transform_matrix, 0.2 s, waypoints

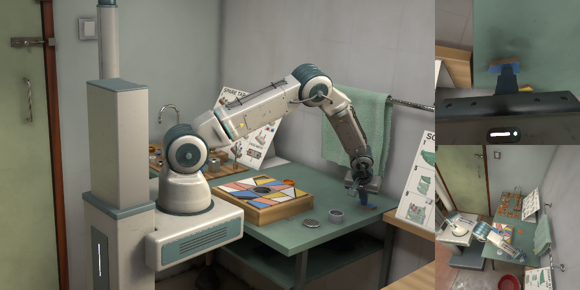R 720 -163 28, 50 16 -85, -31 95 -1, 0. Base. Camera -771 -1030 717, 65 70 -29, 74 -67 3
matrix: -0.805 -0.314 0.503 0.720 -0.272 0.949 0.158 -0.163 -0.527 -0.010 -0.850 0.028; gripper: 0.000
base: 0.000 0.000 0.000

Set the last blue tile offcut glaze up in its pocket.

matrix: -0.887 -0.360 0.289 0.726 -0.342 0.933 0.112 -0.165 -0.310 0.001 -0.951 0.036; gripper: 0.071
